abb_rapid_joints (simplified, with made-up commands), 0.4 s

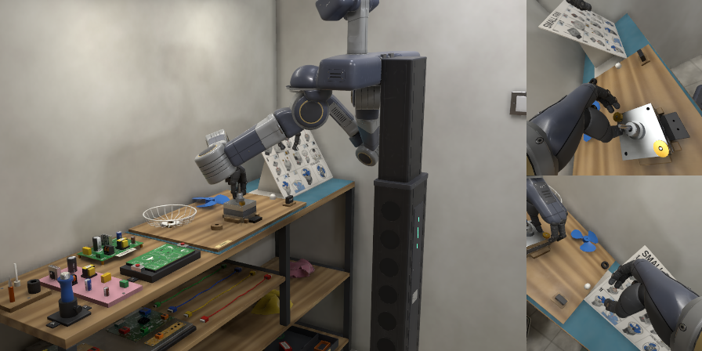R joints 68 41 -60 129 44 -101 13, 406 -236 1042, 0 0 -100, 98 21 0, 29, tips 15 25 124, 24 69 125, 6 69 125, -10 41 66, -21 39 59. L joints 35 62 -89 86 81 -57 -33, 469 17 911, 0 0 -100, -20 98 0, 30, tips 15 -25 124, 24 -69 125, 6 -69 125, -10 -40 66, -21 -39 59. Torso joints 635. Base. Camera -680 1646 1476, 52 -82 -24, -84 -53 -2
T_ROB_R: MoveAbsJ [67.6,41.0,-59.6,128.5,43.8,-101.0,13.5], v10, fine, tool0;
T_ROB_R: g_MoveTo 28.8;
T_ROB_R: Set_thumb [14.9,25.0,124.3];
T_ROB_R: Set_index [23.7,68.6,125.3];
T_ROB_R: Set_middle [6.2,69.0,125.4];
T_ROB_R: Set_ring [-9.6,40.7,65.8];
T_ROB_R: Set_little [-21.0,39.5,59.4];
T_ROB_L: MoveAbsJ [34.9,61.6,-88.7,86.4,80.7,-57.0,-33.2], v10, fine, tool0;
T_ROB_L: g_MoveTo 29.6;
T_ROB_L: Set_thumb [15.0,-24.6,124.4];
T_ROB_L: Set_index [24.0,-69.3,125.4];
T_ROB_L: Set_middle [6.3,-69.0,125.3];
T_ROB_L: Set_ring [-10.1,-40.5,66.1];
T_ROB_L: Set_little [-21.2,-38.7,59.2];
Set_torso [635.3];
Set_base [0.0,0.0,0.0];

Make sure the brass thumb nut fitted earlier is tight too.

T_ROB_R: g_MoveTo 28.9;
T_ROB_R: Set_thumb [15.0,25.2,124.4];
T_ROB_R: Set_index [23.6,68.1,126.0];
T_ROB_R: Set_middle [6.2,69.4,125.4];
T_ROB_R: Set_ring [-9.6,40.8,65.4];
T_ROB_R: Set_little [-21.7,39.5,59.5];
T_ROB_L: g_MoveTo 17.7;
T_ROB_L: Set_thumb [15.7,-33.6,123.2];
T_ROB_L: Set_index [23.4,-63.3,124.8];
T_ROB_L: Set_middle [6.3,-63.0,124.7];
T_ROB_L: Set_ring [-10.2,-40.2,65.6];
T_ROB_L: Set_little [-21.1,-39.0,58.7];
Set_base [-0.1,0.1,0.0];
